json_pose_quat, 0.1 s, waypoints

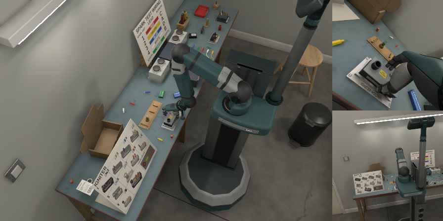R 47 -364 49, -5 0 -100, 0 -100 0, 62, tips 15 8 125, 21 84 126, 4 85 125. Base. Camera 1016 41 1614, -52 -24 -82, -41 91 0
{"arm": {"position": [0.047, -0.364, 0.049], "rotation": [0.000, 1.000, 0.000, -0.026], "gripper": 0.062, "thumb": [0.015, 0.008, 0.125], "index": [0.021, 0.084, 0.126], "middle": [0.004, 0.085, 0.125]}, "base": [0.000, 0.000, 0.000]}

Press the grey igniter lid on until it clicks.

{"arm": {"rotation": [0.001, 1.000, -0.005, -0.027], "gripper": 0.067, "thumb": [0.015, 0.006, 0.124], "index": [0.021, 0.088, 0.125], "middle": [0.004, 0.088, 0.125]}}
